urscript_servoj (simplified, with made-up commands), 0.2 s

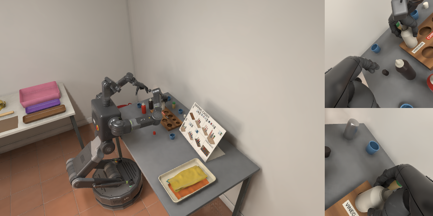R joints 91 3 -69 70 52 -76 38, 626 87 86, 0 0 -100, 91 42 0, 39, tips 14 19 124, 24 72 125, 7 73 126, -10 43 56, -22 42 51. L joints 75 54 -32 121 67 -102 39, 480 254 174, 1 0 -100, -98 18 -1, 96, tips 15 12 123, 23 -105 124, 7 -106 126, -10 -40 66, -22 -39 60. Torso joints 178. Base. Camera -231 -1437 1281, 40 71 -58, 86 -50 -2
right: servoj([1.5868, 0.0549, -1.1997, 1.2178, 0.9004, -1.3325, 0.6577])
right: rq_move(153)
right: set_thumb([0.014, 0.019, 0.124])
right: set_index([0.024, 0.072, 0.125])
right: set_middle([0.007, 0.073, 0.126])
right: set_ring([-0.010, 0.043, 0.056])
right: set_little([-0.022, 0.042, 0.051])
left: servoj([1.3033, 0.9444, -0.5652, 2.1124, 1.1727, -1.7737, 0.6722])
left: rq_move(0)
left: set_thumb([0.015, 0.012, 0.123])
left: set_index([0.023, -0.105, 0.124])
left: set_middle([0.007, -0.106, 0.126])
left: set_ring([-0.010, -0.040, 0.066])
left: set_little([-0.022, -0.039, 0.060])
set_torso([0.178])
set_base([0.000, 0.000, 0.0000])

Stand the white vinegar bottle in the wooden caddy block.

right: servoj([1.5979, 0.0588, -1.2106, 1.2237, 0.9121, -1.3311, 0.6662])
right: rq_move(186)
right: set_thumb([0.014, 0.018, 0.124])
right: set_index([0.024, 0.073, 0.125])
right: set_middle([0.007, 0.074, 0.126])
left: servoj([1.3057, 0.9438, -0.5648, 2.1123, 1.1737, -1.7756, 0.6725])
left: set_thumb([0.015, 0.009, 0.124])
left: set_index([0.024, -0.103, 0.125])
left: set_middle([0.007, -0.103, 0.126])
left: set_ring([-0.010, -0.041, 0.067])
left: set_little([-0.021, -0.039, 0.060])
